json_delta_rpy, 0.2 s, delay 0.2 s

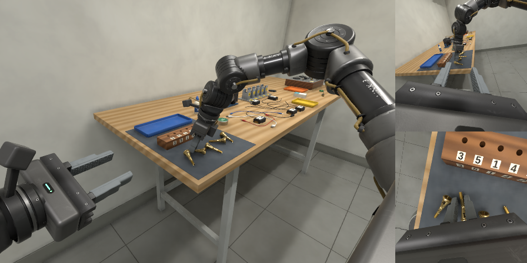R 621 -260 21, 29 19 -94, 56 -83 0, 16. L 455 49 156, 31 -95 -9, -88 -24 -42, 46. Camera 131 129 373, 70 -58 -42, -63 -78 3

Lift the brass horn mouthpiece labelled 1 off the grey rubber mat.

{"right": {"position": {"x": -0.3, "y": 0.5, "z": 0.6}, "rotation": {"roll": -0.1, "pitch": 0.1, "yaw": 0.1}, "grip": 0.00}}
